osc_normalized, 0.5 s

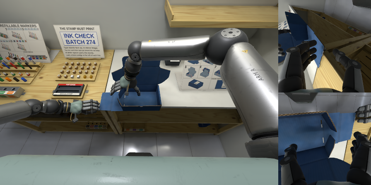R 516 92 104, 0 25 -97, -2 97 25, 126, tips 0 -86 138, 23 82 142, 0 83 141, -23 83 142. L 448 290 13, 23 -79 -57, -14 55 -82, 45, tips 0 32 145, 23 -30 147, 0 -30 147, -23 -30 146. Base. Head 1 55. Camera 127 3 669, 57 1 -82, 1 -100 0

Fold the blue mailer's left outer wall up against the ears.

[0.003, -0.003, -0.128, 0.009, 0.005, 0.007, -1.00, 0.000, 0.006, 0.006, 0.000, 0.012, -0.008, 0.000, 0.013, -0.007, 0.000, 0.012, -0.008, 0.001, -0.008, -0.003, 0.006, 0.009, 0.007, 0.29, 0.000, 0.000, 0.000, 0.000, 0.000, 0.000, 0.000, 0.000, 0.000, 0.000, 0.000, 0.000, 0.000, 0.000, 0.000, 0.000, 0.000]
